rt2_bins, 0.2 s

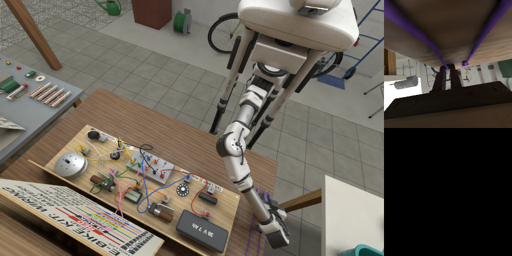R 612 223 815, -82 -5 -57, 6 -100 0, 11. Base. Camera 969 -93 1658, -54 -16 -83, -40 91 9

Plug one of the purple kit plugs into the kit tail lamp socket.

0 129 127 139 128 128 128 255 128 128 128
